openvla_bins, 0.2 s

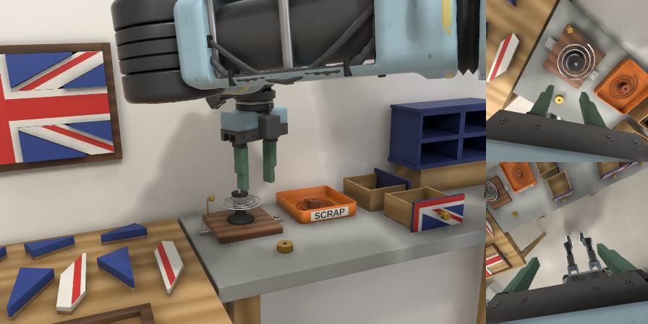R 349 -209 525, 4 97 25, 98 -8 16, 110. L 23 29 733, 3 97 26, 76 -19 63, 50. Camera 317, -4 -97 -25

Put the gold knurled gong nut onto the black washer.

128 128 128 128 128 128 255 148 142 103 126 103 121 115
